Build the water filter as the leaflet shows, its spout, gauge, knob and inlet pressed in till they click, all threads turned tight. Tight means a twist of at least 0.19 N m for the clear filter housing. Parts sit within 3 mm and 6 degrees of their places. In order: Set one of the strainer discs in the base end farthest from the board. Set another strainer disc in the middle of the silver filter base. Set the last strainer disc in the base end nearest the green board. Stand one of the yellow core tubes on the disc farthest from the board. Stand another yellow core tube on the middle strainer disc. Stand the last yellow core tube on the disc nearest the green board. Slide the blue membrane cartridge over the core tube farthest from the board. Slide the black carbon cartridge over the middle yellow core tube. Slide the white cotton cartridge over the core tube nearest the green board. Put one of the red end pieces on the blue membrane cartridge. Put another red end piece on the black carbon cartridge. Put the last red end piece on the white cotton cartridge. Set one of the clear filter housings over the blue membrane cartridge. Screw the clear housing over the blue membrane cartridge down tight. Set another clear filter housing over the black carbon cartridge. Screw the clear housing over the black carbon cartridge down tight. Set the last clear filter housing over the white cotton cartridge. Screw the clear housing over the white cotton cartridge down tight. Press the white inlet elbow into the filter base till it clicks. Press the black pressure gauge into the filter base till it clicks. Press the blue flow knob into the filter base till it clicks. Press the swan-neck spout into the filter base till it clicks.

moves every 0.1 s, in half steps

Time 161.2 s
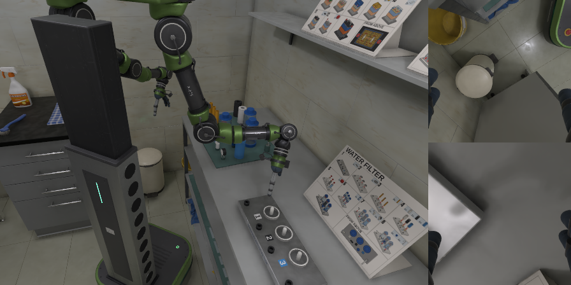C534 R573696471500600500541500591126t500425646i512574647m488574647e494633481 L420696642500600500459500409126t500575645i512426647m488426647e393609584

R498498500t500501500i500499500m500499500 L498498498
R490490510500492500500t500509500i500491500m500491500 L498498502506504496500
R478480530500482500500t500512500i500488500m500488500 L496498508514510490500
R464466550500468500500t500511500i500489500m500489500 L492494512522518484500
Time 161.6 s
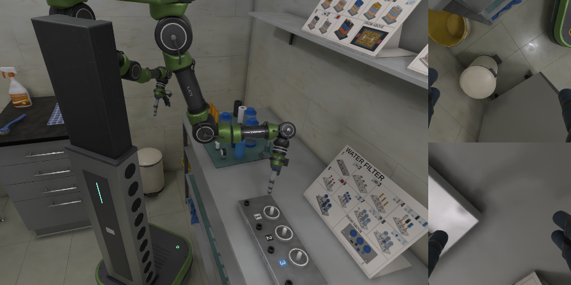C534 R572695474500600500536500593111t500435646i512563647m488563647e493633481 L420696643503600504457504410126t500575645i512426647m488426647e393611583

R454456566500460500500t500510499i500490499m500490499 L488486510530524480500
R450450576500452500500t500511500i500489500m500489500 L482476502534528480500
R448448580500450500500t500511500i500489500m500489500 L478468492536530480500
R446448582500450500500t500512500i500488500m500488500 L470460476536532482500
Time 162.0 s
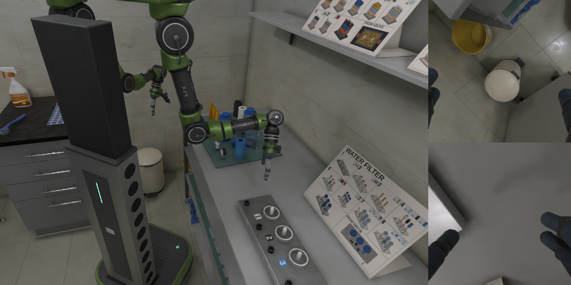C534 R564687486500600499511501599086t500448646i512551647m488551647e484635482 L418692644515597520445525420126t500575645i512426647m488426647e386622570

R446448582502450500500t500511500i500489500m500489500 L464452460536532484500
R446448582502448500500t500505500i500495500m500495500 L454444440536534488500
R448450582502448500500t500509500i500493500m500493500 L446438420536536492500
R446456582500448500500t500503500i500496500m500496500 L438436402532538494500
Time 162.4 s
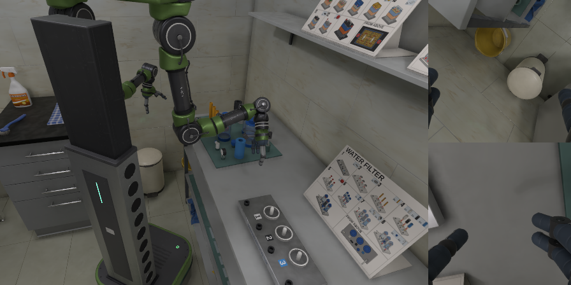C534 R556679499500600500483500599067t500458646i512542647m488542647e476636482 L411683636527590534434543438126t500575645i512426647m488426647e377632550

R446464582500450500500i500498500m500498500 L432438388528538498500
R446470582500450502500t500515498i500488499m500488499 L430444380522536502500
R448474582502450502500t500502500i500499500m500499500 L430450374518534506500
R448478582502448502500t500510498i500492499m500492499 L432454372512532508500
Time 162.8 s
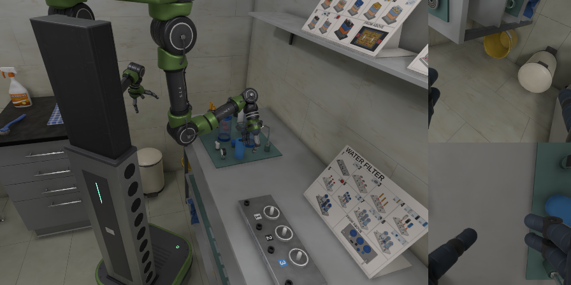C534 R549675511500600499460501592051t500466645i512535646m488535646e471637481 L402675620533586539425549456126t500575645i512426647m488426647e367637526

R448478582502448500500t500493500i500504500m500504500 L432456370508532510500
R446478582502448500500 L432458370506530512500
R446478582502450500500 L432458368502530514500
R448478582502450500500 L434460372500528514500
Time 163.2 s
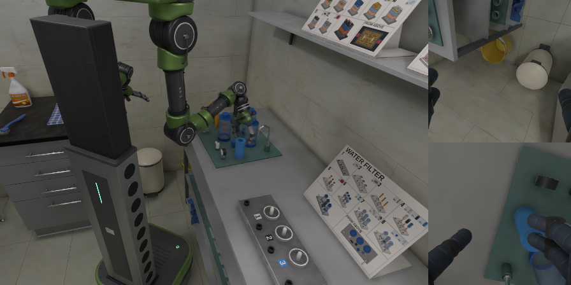C534 R541671524500600500436500577060t500461645i512538646m488538646e469637480 L392669599534586537416546471126t500575645i512426647m488426647e360635505

R448478582502450500500 L440460378498526514500
R448478582500448500500 L448462394498522512500
R448478582500448502500 L458466414498518510500
R448480582500448502500 L470476442498514508500
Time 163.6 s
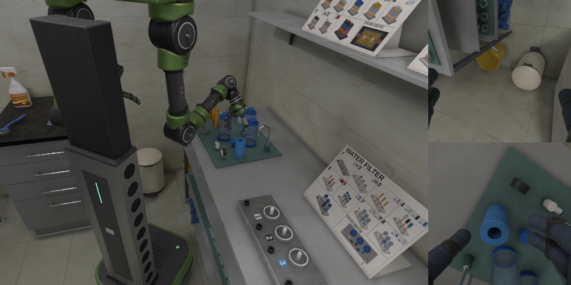C534 R533668537500600499417501556062t500460645i512539646m488539646e469637481 L383663582533589532410540483126t500575645i512426647m488426647e355629488

R448480582502450502500
R446480582502450500500 L492494486
R448478584502448500500
R448478584502448500500
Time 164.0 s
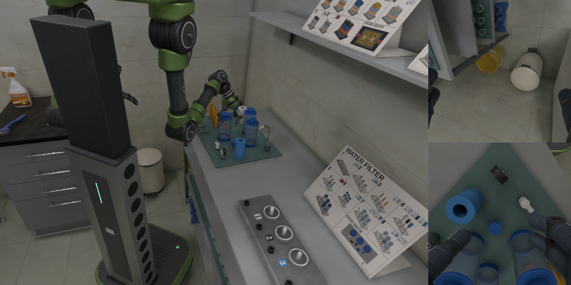C534 R524665552500600500404500528062t500460645i512539646m488539646e470637484 L381661578532590530408537486126t500575645i512426647m488426647e354627484

R448478582502448502500
R446478582500450502500
R446480582500450500500
R448484582502448500500
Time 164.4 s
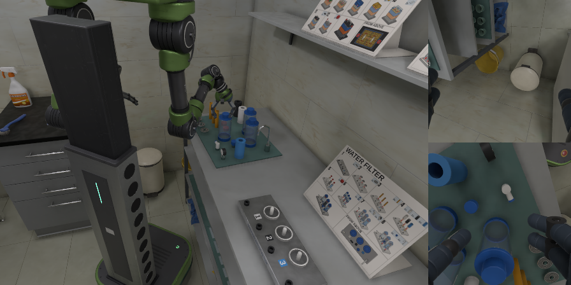C534 R517662563500600499400500504062t500460645i512539646m488539646e471636489 L381661578532590530408537486126t500575645i512426647m488426647e354627484

R448490582502448500500
R448494582502448502500
R448498582502450500500
R448500580502450500500
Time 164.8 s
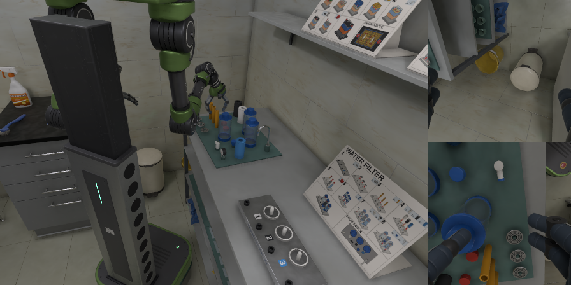C534 R508661578500600500404500473062t500460645i512539646m488539646e471635495 L381661578532590530408537486126t500575645i512426647m488426647e354627484

R448502580502450500500
R446502580500448502500
R448504582500448502500
R450506578502450500500
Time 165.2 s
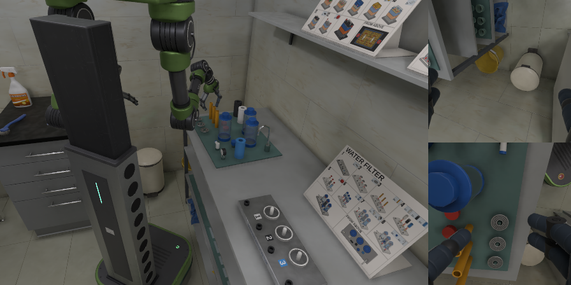C534 R499662591500600499415499447062t500460645i512539646m488539646e471634501 L381661578532590530408537486126t500575645i512426647m488426647e354627484

R452506574502454500500
R458506562502460500500
R466502550502468502500
R478502534502478500500
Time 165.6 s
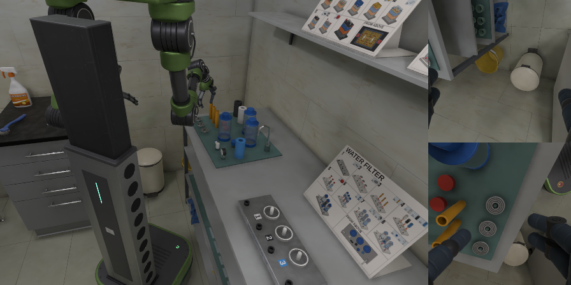C534 R493663601500600499428500430062t500460645i512539646m488539646e471632507 L381661578532590530408537486126t500575645i512426647m488426647e354627484

R488500518 L500500496
hold
hold
hold
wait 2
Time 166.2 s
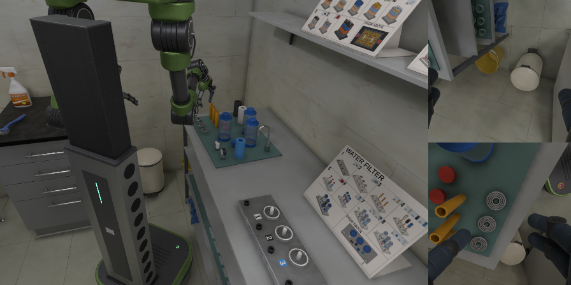C534 R492663603500600500431500428062t500460645i512539646m488539646e470632508 L381661578532590530408537486126t500575645i512426647m488426647e353627484

hold
R500498496
L498498496
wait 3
R498500498 L500500498
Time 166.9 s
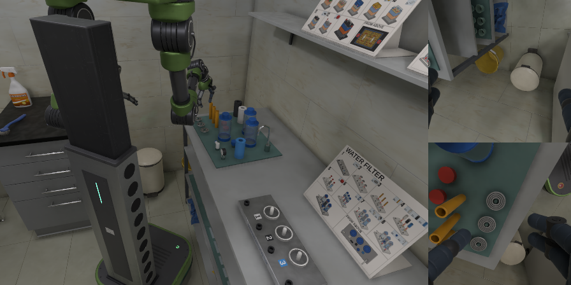C534 R492663603500600500431500428062t500460645i512539646m488539646e470632508 L381661577532590530408537486126t500575645i512426647m488426647e353627484

R498510498e500510500 L500510498e500512500
R500526498e500528500 L500528498e500528500
R500546496e500544500 L500546498e500544500
R500560498e500554498 L500560498e500552498
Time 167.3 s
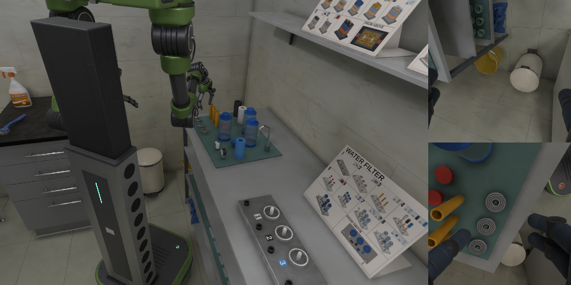C534 R492667603500600500431500428062t500460645i512539646m488539646e470635508 L381666577532590530408537486126t500575645i512426647m488426647e353630484

R500566498e500556498 L500566498e500554498
R500562498e500556498 L500562498e500554498
R500554498e500556500 L500554498e500556500
R500540498e502554504 L500540498e502558504
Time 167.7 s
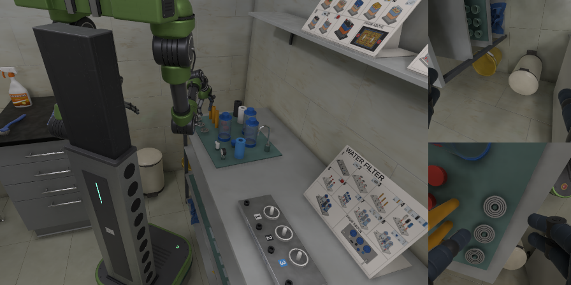C534 R492677603500600500431500428062t500460645i512539646m488539646e470644508 L381676578532590530408538486126t500575645i512426647m488426647e353639484

R500524498 L500524498e502542504
hold
hold
hold
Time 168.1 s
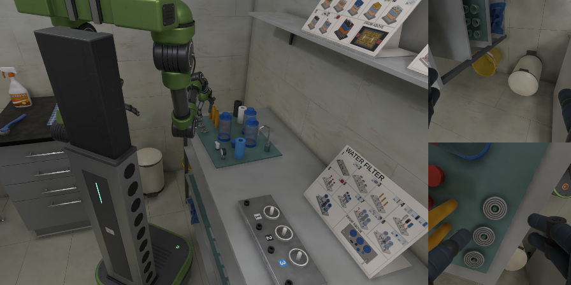C534 R492679603500600500431500428062t500460645i512539646m488539646e470649508 L381678578532590530408538486126t500575645i512426647m488426647e353644484

R500530498
R500560498
R500586498500498502500
R500594498
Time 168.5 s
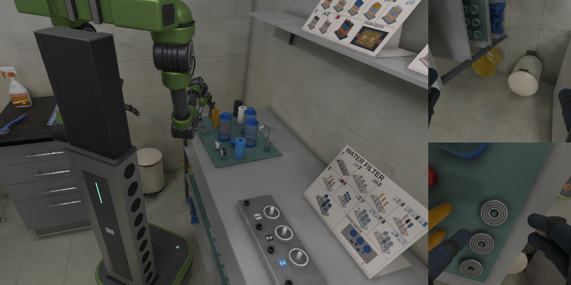C534 R492688603500600500431500428062t500460645i512539646m488539646e470649507 L381678578532590530408537486126t500575645i512426647m488426647e353644484

R500584498
R500568496500500500500
R500542496
hold
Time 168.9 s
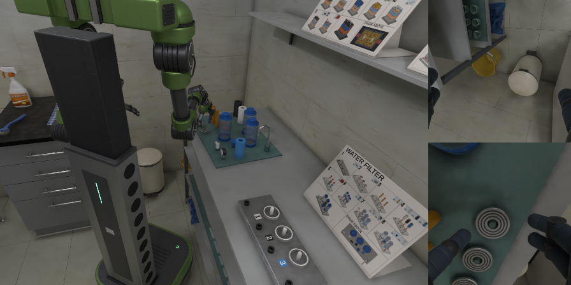C534 R492699603499600499431499427062t500460645i512539646m488539646e470650505 L381678578532590530408537486126t500575645i512426647m488426647e353644484

hold
hold
hold
R500504514
R498508528502500498500
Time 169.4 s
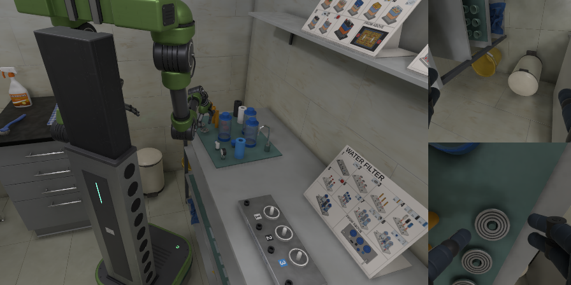C534 R492699603500600500431499427062t500460645i512539646m488539646e470650505 L381678578532590530408537486126t500575645i512426647m488426647e353644484

R498510528
R498510518
R500510506
R500510500
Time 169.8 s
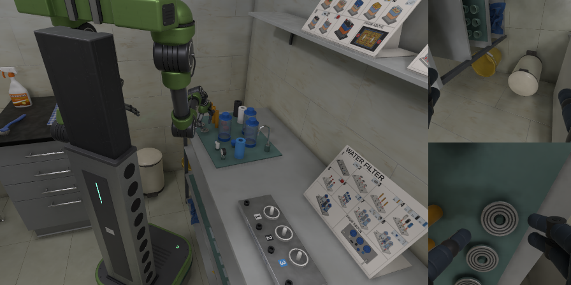C534 R492701607500600500431500427062t500460645i512539646m488539646e470649508 L381678578532590530408537486126t500575645i512426647m488426647e353644484

R500510498
R500514496
R500526498
R500540498
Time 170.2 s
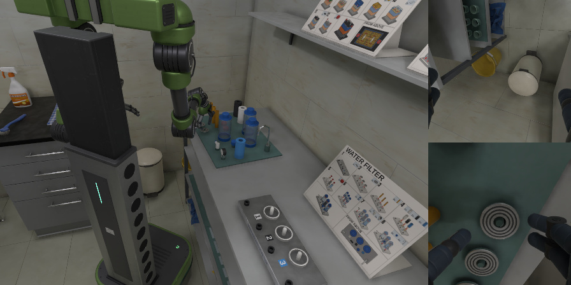C534 R492704607500600500431500427062t500460645i512539646m488539646e470649508 L381678578532590530408537486126t500575645i512426647m488426647e353644484

R500544498
R500538498
R500526498
hold
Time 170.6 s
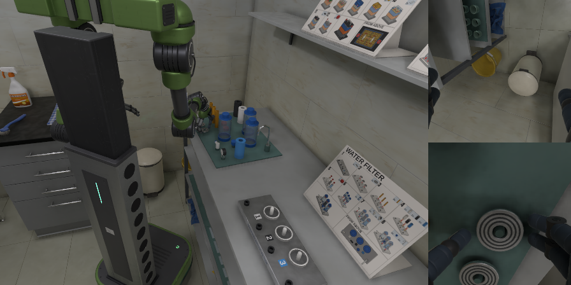C534 R492710607500600500431500427062t500460645i512539646m488539646e470649508 L381678578532590530408537486126t500575645i512426647m488426647e353644484

hold
hold
hold
Rt500508500i500492500m500492500
Rt500502500i500499500m500499500
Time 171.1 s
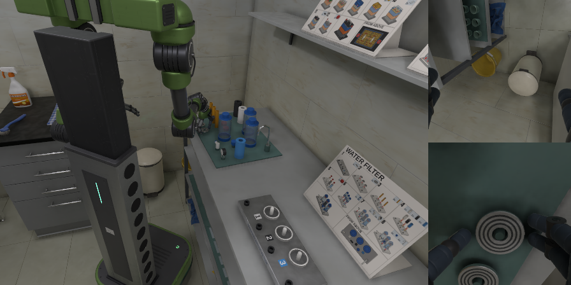C534 R492711607500600500431501427062t500460645i512538646m488538646e470649508 L381678578532590530408537486126t500575645i512426647m488426647e353644484

Rt500506500i500496500m500496500
Rt500505500i500495500m500495500
Ri500495500m500495500
Rt500505500i500495500m500495500
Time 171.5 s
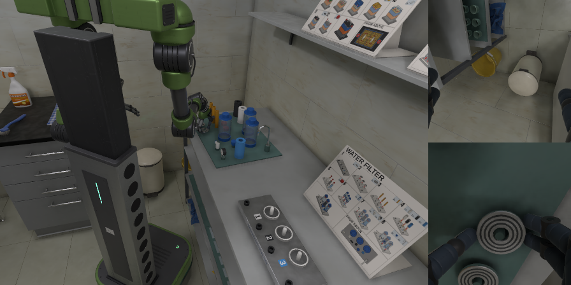C534 R492711607500600500431500427049t500467645i512533647m488533647e470649508 L381678578532590530408537486126t500575645i512426647m488426647e353644484

Rt500502500i500499500m500499500
Rt500506499i500496499m500496499
Rt500510498i500493499m500493499
Rt500511497i500492498m500492498
R498498498t500511497i500491498m500491498
R498498498500502500500t500511498m500490498
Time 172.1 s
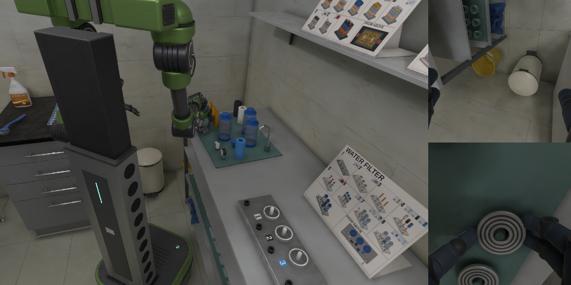C534 R492711607500600500431500427045t500469645i512531646m488532646e470649508 L381678578532590530408537486126t500575645i512426647m488426647e353644484

R498478496
R500442496
R506404482500506500500
R516376458500512500500
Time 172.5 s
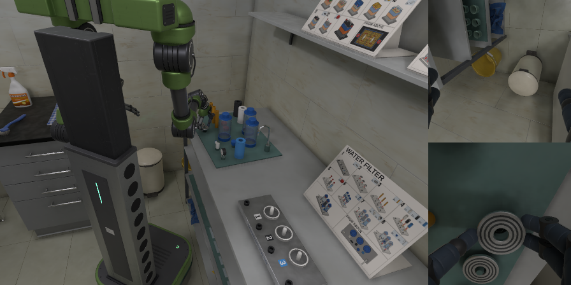C534 R492706607500600500431501428045t500469645i512531646m488531646e470649508 L381678578532590530408537486126t500575645i512426647m488426647e353644484

R524364434500518500500
R530358418500522500500
R534358408500524500500
R538358404498526500500
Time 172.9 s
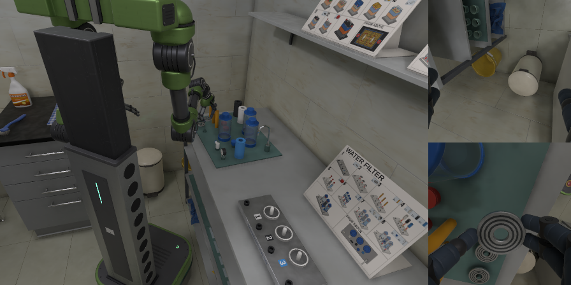C534 R496685598501600501424501435045t500469645i512531646m488531646e470651502 L381678578532590530408538486126t500575645i512426647m488426647e353644484

R542380390498530500500
R550412374498536500500
R556450356498542502500
R560482344498544502500
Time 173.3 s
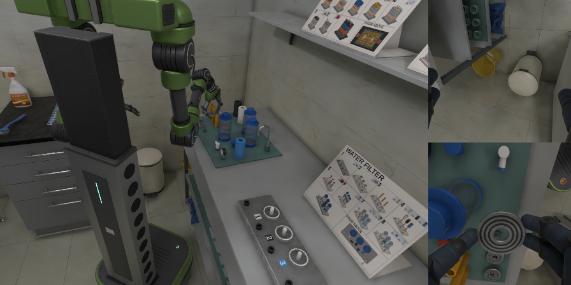C534 R503668581501600501415501448045t500469645i512531646m488531646e471652494 L381678578532590530408537486126t500575645i512426647m488426647e353644484

R563502338498546500500
R563512336498546500500
R563516336498546500500
R565516336498546500500
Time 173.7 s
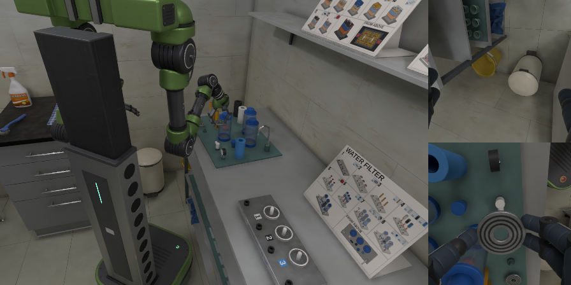C534 R514668553500600501404500473045t500469645i512531646m488531646e467654478 L381678577532590530408537486126t500575645i512426647m488426647e353644484

R565518336498546498500
R565518336498548498500
R563518336498548498500
R563518336498548498500
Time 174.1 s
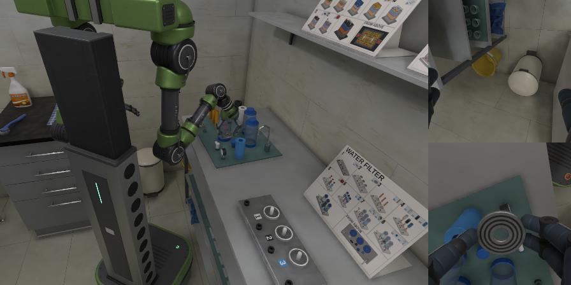C534 R524670527500600501400500498045t500469645i512531646m488531646e457652467 L381678577532590530408538486126t500575645i512426647m488426647e353644484

R563518336498546498500
R563518336498546498500
R563518336498546500500
R563518336498546500500
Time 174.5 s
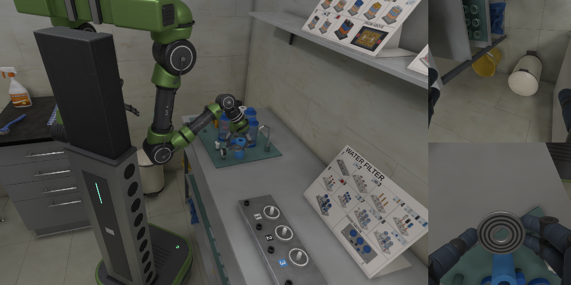C534 R534673502500600501403500523045t500469645i512531646m488531646e447651468 L381678577532590530408538486126t500575645i512426647m488426647e353644484

R563518336496546500500
R565518336496546498500
R565518334496546498500
R565518334498546498500
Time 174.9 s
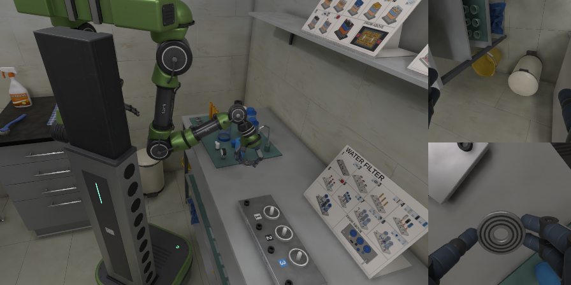C534 R543675481500600501410499543045t500469645i512531646m488531646e449652477 L381678577532590530408538486126t500575645i512426647m488426647e353644484

R565518334498548498500
R565518334498548498500
R565518334496548500500
R563518334496546500500
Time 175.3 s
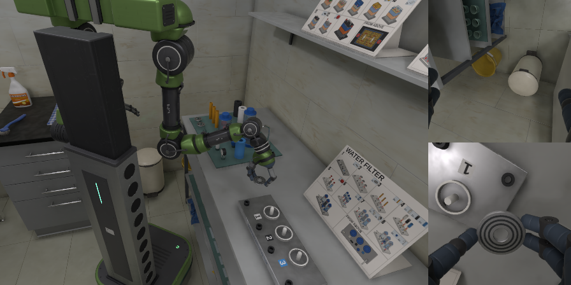C534 R554679452500600501425500567045t500469645i512531646m488531646e462653480 L381678577532590530408538486126t500575645i512426647m488426647e353644484

R563518334496546500500
R563516334498546500500
R563516334498546500500
R563516334498546500500
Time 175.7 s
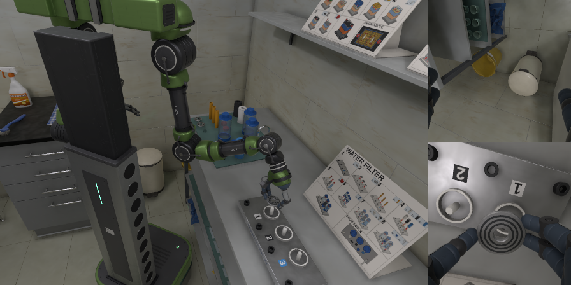C534 R563681430500600501441500581045t500469645i512531646m488531646e479653473 L381678577532590530408538486126t500575645i512426647m488426647e353644484

R563516334498546500500
R563516334498548498500
R560516340496546498500
R556520350496542498500
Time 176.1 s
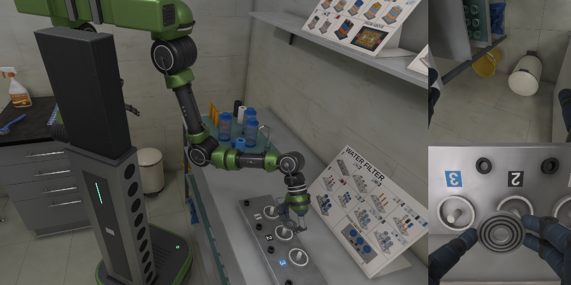C534 R574684402500600501466499594045t500469645i512531646m488531646e496647461 L381678577532590530408537486126t500575645i512426647m488426647e353644484

R544528378496534500500
R530542418498524500500
R514542454
R506530480
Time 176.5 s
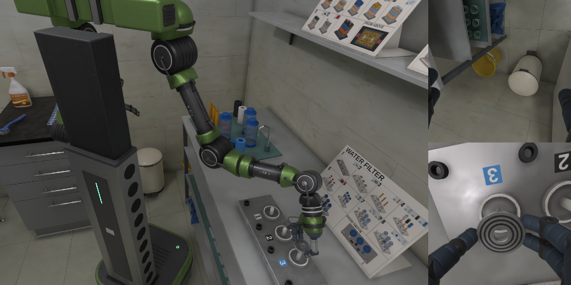C534 R580689387500600500480500598045t500469645i512531646m488531646e506641452 L381678577532590530408537486126t500575645i512426647m488426647e354644484

R500514492
hold
hold
L498500500
